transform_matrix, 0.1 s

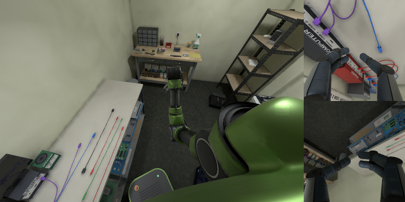R 584 -382 1201, 27 12 -96, -39 92 0, 16, tips 0 -17 130, 12 16 131, -12 16 131. L 127 729 984, 5 31 -95, -95 -29 -15, 25, tips 0 22 145, 12 -20 147, -12 -21 147. Base. Head -24 50. Camera 104 -30 1756, 58 -26 -77, -41 -91 0
right matrix: -0.881 -0.388 0.271 0.584 -0.370 0.922 0.119 -0.382 -0.296 0.005 -0.955 1.201; gripper: 0.016; thumb: 0.000 -0.017 0.130; index: 0.012 0.016 0.131; middle: -0.012 0.016 0.131
left matrix: 0.317 -0.947 0.053 0.127 -0.906 -0.286 0.311 0.729 -0.280 -0.147 -0.949 0.984; gripper: 0.025; thumb: 0.000 0.022 0.145; index: 0.012 -0.020 0.147; middle: -0.012 -0.021 0.147
base: 0.000 0.000 0.000
head: -0.420 0.874

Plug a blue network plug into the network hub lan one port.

right matrix: -0.881 -0.388 0.270 0.584 -0.369 0.922 0.119 -0.382 -0.296 0.005 -0.955 1.201; index: 0.012 0.017 0.131; middle: -0.012 0.017 0.131
left matrix: 0.579 -0.814 -0.041 0.052 -0.757 -0.556 0.344 0.744 -0.303 -0.168 -0.938 0.976; index: 0.012 -0.021 0.147
